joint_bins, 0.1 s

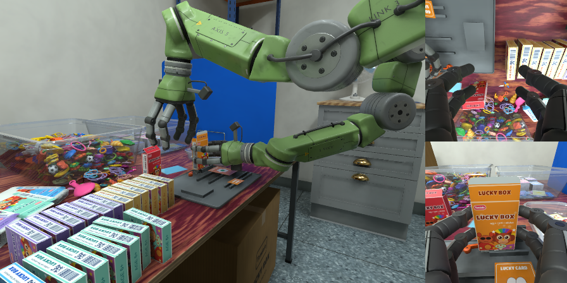R joints -37 -12 6 80 68 44 6, 548 -40 72, 99 -1 -11, -1 -100 0, 58, tips 18 -37 146, 18 37 147, -18 37 147, -18 -37 147. L joints -5 -22 72 63 48 -132 -37, 498 163 150, 14 0 -99, 0 100 0, 63, tips 19 40 147, 18 -39 147, -18 -39 147, -18 40 147. Torso joints 665. Base. Camera 98 622 269, 52 -83 -20, -85 -53 1

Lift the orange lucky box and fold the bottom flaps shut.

128 129 127 127 127 128 129 88 128 128 128 128 128 128 128 128 128 128 128 128 128 128 128 128 128 128 128 128 128 128 128 128 128 128 128 128 128 128 128 128 128 128 128 128
